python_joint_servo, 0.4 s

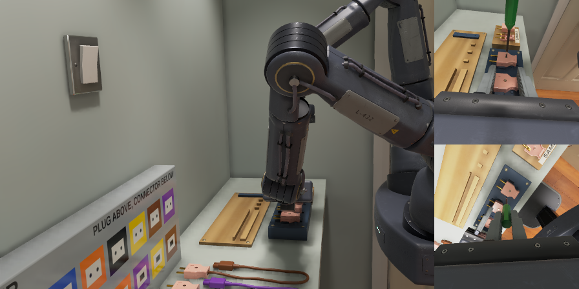R joints -64 26 -52 112 2 56 68, 378 -113 177, 0 1 -100, -81 -59 0, 15. L joints 12 54 19 119 75 33 17, 377 -59 74, 0 -92 -40, -100 0 0, 36. Torso joints 514. Base. Camera 269 1054 417, 25 -95 -18, -97 -25 -5
right.servo_j([-1.125, 0.462, -0.903, 1.961, 0.030, 0.971, 1.180])
right.gripper.move(0.015)
left.servo_j([0.208, 0.936, 0.332, 2.078, 1.317, 0.568, 0.292])
left.gripper.move(0.036)
torso.move(0.514)
base.move(0.000, 0.000, 0.000)

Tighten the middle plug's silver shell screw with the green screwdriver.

right.servo_j([-0.988, 0.416, -0.674, 1.940, -0.085, 0.992, 0.442])
right.gripper.move(0.000)
left.servo_j([0.207, 0.937, 0.332, 2.077, 1.317, 0.568, 0.290])
